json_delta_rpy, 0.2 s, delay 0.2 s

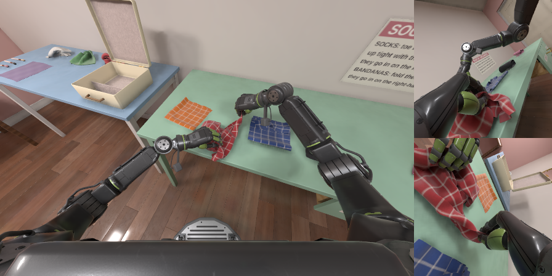R 606 -173 259, 40 -14 -90, 34 94 0, 0, tips 16 48 123, 21 55 127, 4 51 126, -13 47 122, -27 49 110. L 443 -46 231, 22 -67 -71, -21 68 -70, 0, tips 17 -49 120, 22 -61 126, 4 -55 124, -13 -53 122, -28 -54 109. Base. Head 0 52. Camera 98 -1 720, 61 0 -79, 0 -100 0

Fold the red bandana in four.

{"left": {"position": {"x": -1.7, "y": 5.4, "z": 2.0}, "grip": 0.24, "thumb": {"thumb_x": -0.3, "thumb_y": 7.6, "thumb_z": 0.5}, "index": {"index_x": 0.5, "index_y": -4.7, "index_z": -0.3}, "middle": {"middle_x": -0.1, "middle_y": -4.3, "middle_z": 0.4}, "ring": {"ring_x": 0.0, "ring_y": -7.0, "ring_z": 0.7}, "little": {"little_x": 0.0, "little_y": -4.6, "little_z": 0.0}}}
